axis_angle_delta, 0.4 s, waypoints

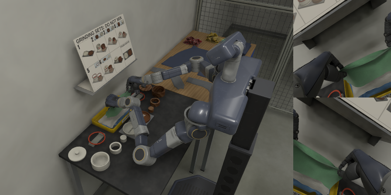R 659 -104 178, 42 17 -89, 90 0 43, 0, tips 15 34 124, 17 49 125, 7 45 62, -10 43 56, -22 42 51. L 659 83 179, 42 -17 -89, -91 1 -42, 0, tips 14 -36 125, 17 -50 125, 6 -45 63, -10 -43 56, -22 -42 51. Base. Camera -92 982 1170, 38 -68 -63, -87 -49 1

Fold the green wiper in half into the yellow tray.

right position: 3.3 0.0 -0.5; rotation: 0.01 -1.00 -0.04 1.3; thumb: 0.1 1.0 -0.3; index: 0.1 -0.7 -0.2; middle: 0.0 -0.1 0.1; ring: -0.1 0.0 0.0; little: 0.1 -0.1 0.1
left position: 3.2 0.0 -0.5; rotation: -0.31 -0.95 -0.06 1.6; thumb: 0.1 -1.4 -0.5; index: 0.2 1.2 -0.5; middle: 0.0 0.0 0.1; ring: 0.0 0.0 0.0; little: 0.1 0.1 0.1
base: 0.0 0.0 0.0
